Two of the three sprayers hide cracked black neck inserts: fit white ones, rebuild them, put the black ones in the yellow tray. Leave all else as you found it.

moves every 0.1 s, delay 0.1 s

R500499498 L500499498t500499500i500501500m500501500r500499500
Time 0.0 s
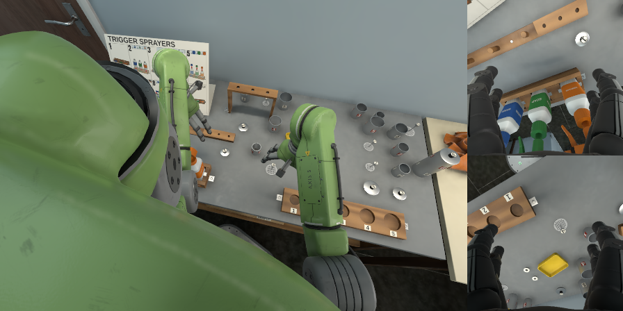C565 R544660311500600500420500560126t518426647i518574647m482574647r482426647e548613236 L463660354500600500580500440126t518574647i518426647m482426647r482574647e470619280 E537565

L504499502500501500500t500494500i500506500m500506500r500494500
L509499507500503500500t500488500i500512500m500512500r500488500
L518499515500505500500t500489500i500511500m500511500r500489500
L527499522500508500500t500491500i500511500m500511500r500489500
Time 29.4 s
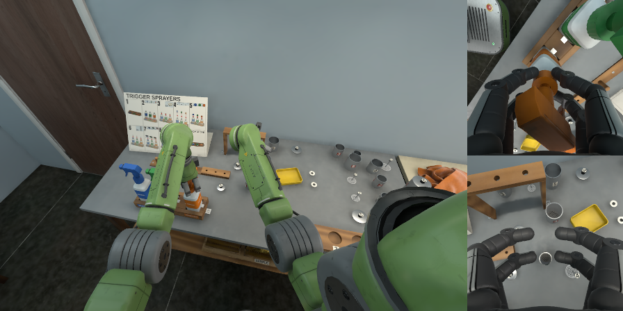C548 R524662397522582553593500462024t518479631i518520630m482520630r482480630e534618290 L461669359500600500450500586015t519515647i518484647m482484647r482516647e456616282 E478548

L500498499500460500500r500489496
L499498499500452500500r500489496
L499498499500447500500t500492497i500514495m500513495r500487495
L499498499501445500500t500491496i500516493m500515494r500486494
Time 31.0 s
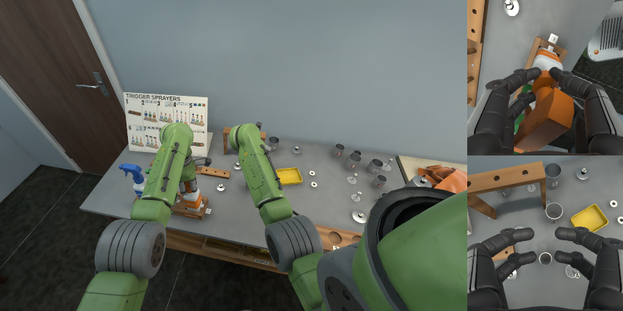C548 R524662397522582553593500462024t518479631i518520630m482520630r482480630e534618289 L461669359500600500519500402010t519512646i518487646m482487646r482514646e456604281 E478548

L499498499500444500500m500514494r500486494
L500498498501444500500i500515494
L500498498501445500500r500485494
L500498498500452500500m500515494r500484493
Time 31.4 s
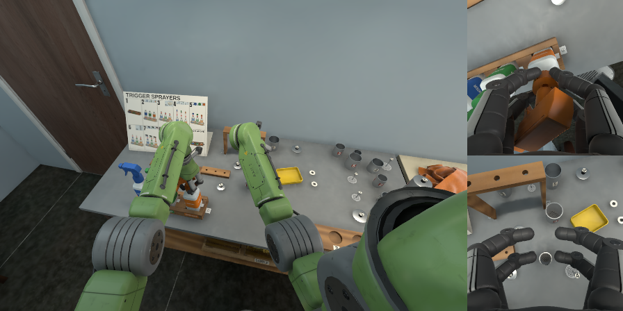C548 R524661397522582553593500462024t518479631i518520630m482520630r482480630e534617290 L461668359500600500589500454010t519513646i518487646m482487646r482514646e456601282 E478548

L500498499500460500500
L500498499500471500500t499492497i500514495m500512495r500487495
L500498498500481500500t499494498i500511496m500510496r500490496
L499499498500490500500
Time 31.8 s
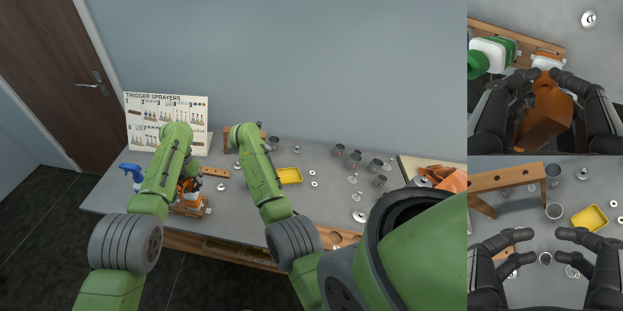C548 R524661397522582553593500462024t518479631i518520630m482520630r482480630e534617290 L461668359500600500600500510010t519513646i518487646m482486646r482514646e456598282 E478548

Lt499494498i500510496m500509496
Lm500509497r500491497
Lt499495498i500509497m500508497
Lt500496499i500507498m500506498r500493498
L500499499t500499499i500502499m500502499r500497499
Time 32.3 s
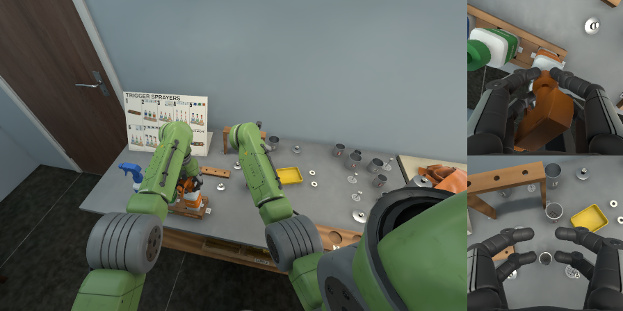C548 R524661397522582553593500462024t518479631i518520630m482520630r482480630e534617290 L461668359500600500598500519011t519513646i518486646m482486646r482515646e456597282 E478548

L500499499500501500500t500501500i500499500m500499500r500500499e500503501
Lt500501500m500499500r500501500
L500499498500502500500t500502500i500499500m500499500r500502500
R500498499500500500500 L499499498500508500500t500503500i500498500m500498500r500502500
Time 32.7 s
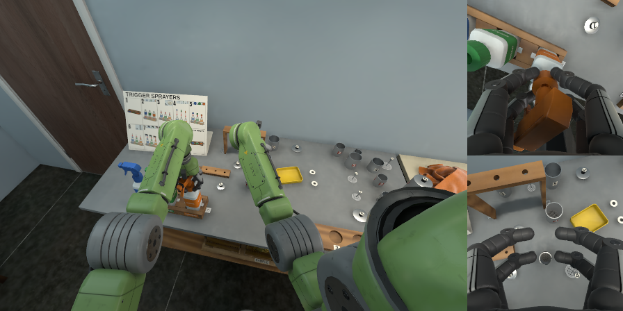C548 R524660397522582553593500462024t518479631i518520630m482520630r482480630e534617290 L461666359500600500598500518014t519514646i518484647m482484646r482516646e456597282 E478548

L499499499500515500500t499507500i500494500m500494500r500506500
L499499498500528500500t499508500i500492499m500492500r500508500
L500499498500540500500i500494500m500493500
L500500498500549500500t500502500i500497500m500497500r500502500
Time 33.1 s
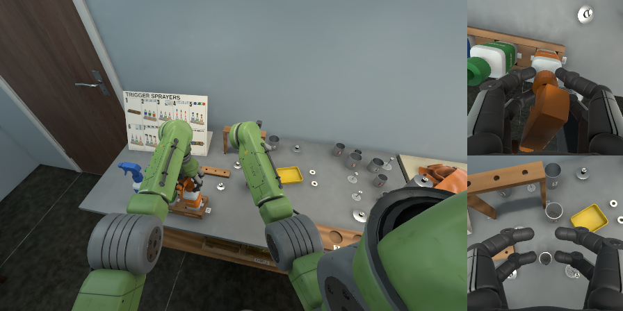C548 R524660397522582553593500462024t518479631i518520630m482520630r482480630e534617290 L461666359500600500599500488028t518522646i518478646m482478646r482523646e456598282 E478548

L500500499500553500500r500499500
L500499499500555500500m500501500
L499499498500556500500
L499499498500556499500
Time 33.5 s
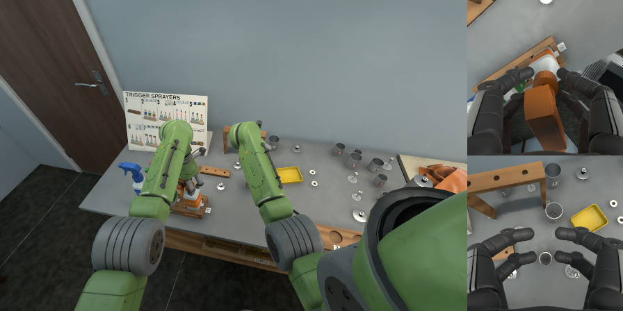C548 R524660397522582553593500462024t518479631i518520630m482520630r482480630e534617290 L461667359500600500571500430030t519523646i518477646m482476646r482523646e456601282 E478548

L499500498500556499500
L500499499500556500500
L500499498500557500500
L500499499500557500500
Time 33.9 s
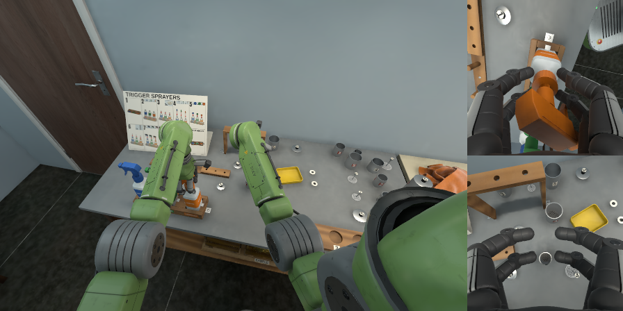C548 R524660397522582553593500462024t518479631i518520630m482520630r482480630e534617290 L461667359500600500499500400030t519523646i518477646m482477646r482523646e456604282 E478548

L499500499500556500500
L499499499500556500500
L500499498500556500500
L500499498500556500500
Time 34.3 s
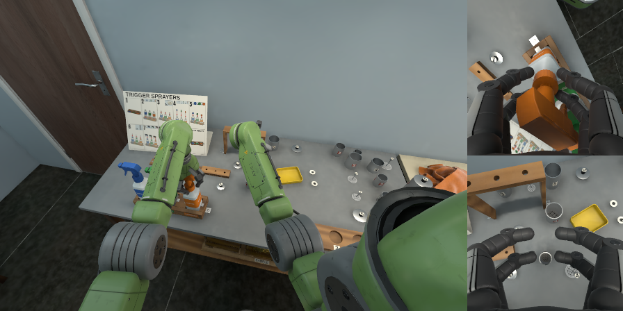C548 R524660397522582553593500462024t518479631i518520630m482520630r482480630e534617290 L461667359500600500421500439030t519523646i518477646m482477646r482523646e456607282 E478548

L500499498500556500500
L499499499500556500500
L499500499500556500500
L500499499500556500500
